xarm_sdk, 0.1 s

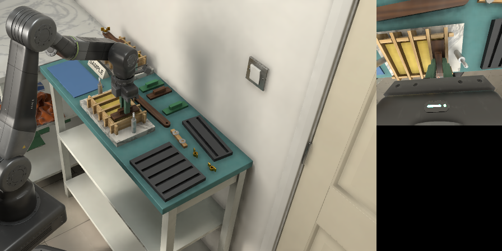R 535 -58 92, 0 0 -100, -29 -96 0, 15. Base. Camera -471 -981 1234, 63 40 -66, 59 -80 7
arm.set_servo_cartesian([535.4, -58.3, 91.8, 179.8, -0.2, -16.7])
arm.set_gripper_position(115)
base.move(0.0, 0.0, 0.0)

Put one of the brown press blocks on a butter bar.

arm.set_servo_cartesian([536.3, -58.9, 81.0, 179.8, -0.1, -16.7])
arm.set_gripper_position(60)
base.move(0.1, 0.1, 0.0)
